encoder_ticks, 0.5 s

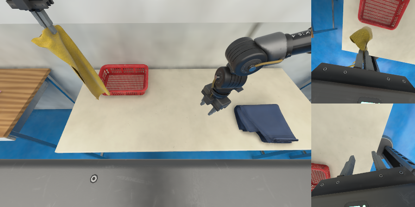R joints 107 36 -121 131 -65 -2 66, 405 -248 1102, 0 0 -100, -91 -42 0, 50. L joints 136 24 -146 68 -78 50 -61, 588 394 1371, 0 0 -100, 1 -100 0, 4. Torso joints 918. Base. Head 0 58. Camera 119 0 1599, 53 0 -85, 0 -100 0
3270,2456,675,3536,1303,2023,2800,50,3596,2321,385,2827,1166,2612,1357,4,918,0,0,2048,2049,2707

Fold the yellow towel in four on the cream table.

3270,2457,674,3536,1303,2023,2800,50,3596,2321,385,2827,1166,2612,1358,0,918,0,0,2048,2048,2707
